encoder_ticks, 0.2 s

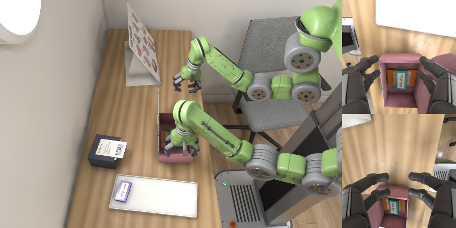R joints 24 -29 86 63 129 141 -76, 457 -344 123, 17 0 -98, -98 1 -17, 36, tips 18 -26 131, 18 26 130, -18 26 131, -18 -26 131. L joints -26 6 56 58 105 165 -50, 502 -12 114, 1 -1 -100, 100 -3 1, 87, tips 18 51 146, 18 -51 146, -18 -51 146, -18 51 147. Torso joints 679. Base. Camera 611 474 976, -7 -61 -79, -100 6 5
2318,1715,3022,2762,3517,3658,1180,36,18,-26,131,18,26,130,-18,26,131,-18,-26,131,1749,2112,2683,2703,3243,3925,1476,87,18,51,146,18,-51,146,-18,-51,146,-18,51,147,679,0,0,2048

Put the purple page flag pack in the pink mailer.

2317,1714,3022,2763,3517,3657,1180,36,18,-26,131,18,26,130,-18,25,131,-18,-27,131,1817,2030,2762,2707,3275,3886,1334,87,18,52,146,18,-52,146,-18,-52,146,-18,52,147,679,0,0,2048
